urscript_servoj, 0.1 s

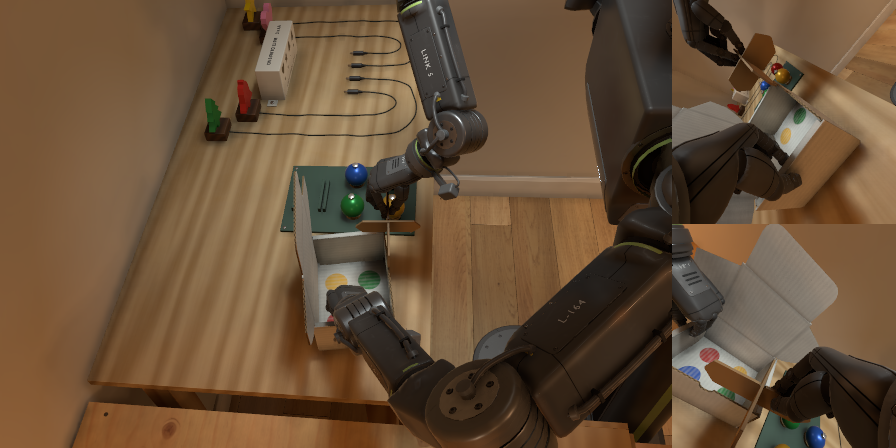R joints 106 13 -130 127 40 -75 131, 419 -23 166, 7 -1 -100, 100 1 7, 0, tips 13 32 105, 21 42 106, 6 44 104, -8 36 47, -18 35 42. L joints 84 51 -123 105 80 -16 -32, 473 152 75, 26 4 -97, -14 99 0, 0, tips 17 -30 105, 17 -47 106, 5 -38 52, -9 -36 47, -19 -35 42. Torso joints 797. Base. Camera 344 646 983, 15 -61 -78, -99 -12 -10
servoj([1.8421, 0.2203, -2.2729, 2.2225, 0.7056, -1.3021, 2.2810]) # right
rq_move(255) # right
set_thumb([0.013, 0.032, 0.105]) # right
set_index([0.021, 0.042, 0.106]) # right
set_middle([0.006, 0.044, 0.104]) # right
set_ring([-0.008, 0.036, 0.047]) # right
set_little([-0.018, 0.035, 0.042]) # right
servoj([1.4730, 0.8858, -2.1395, 1.8340, 1.4034, -0.2862, -0.5518]) # left
rq_move(255) # left
set_thumb([0.017, -0.030, 0.105]) # left
set_index([0.017, -0.047, 0.106]) # left
set_middle([0.005, -0.038, 0.052]) # left
set_ring([-0.009, -0.036, 0.047]) # left
set_little([-0.019, -0.035, 0.042]) # left
set_torso([0.797])
set_base([0.000, 0.000, 0.0000])

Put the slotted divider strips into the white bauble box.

set_thumb([0.015, 0.049, 0.098]) # right
set_index([0.019, 0.036, 0.104]) # right
set_middle([0.005, 0.037, 0.100]) # right
servoj([1.4777, 0.8766, -2.1457, 1.8145, 1.4963, -0.2821, -0.6509]) # left
set_thumb([0.019, -0.046, 0.099]) # left
set_index([0.016, -0.031, 0.099]) # left
set_little([-0.018, -0.035, 0.042]) # left
set_base([0.000, 0.000, -0.0003])
